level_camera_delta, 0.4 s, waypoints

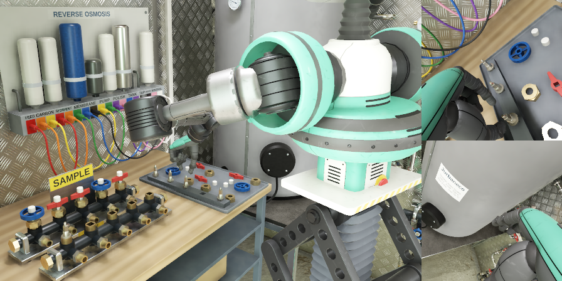R 449 111 1272, 0 100 -1, -13 1 99, 96, tips 15 -12 123, 21 106 124, 4 106 125, -13 107 122, -28 104 102. L -78 508 1202, -1 100 -1, 79 0 -61, 15, tips 14 -26 125, 15 -68 126, 6 -43 74, -10 -40 66, -21 -39 59. Base. Camera 597, 0 32 95, 100 -1 0

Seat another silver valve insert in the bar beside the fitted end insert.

R500500500 L499533500500500500499t501499500i500500500m500500500l500500499 B500500500
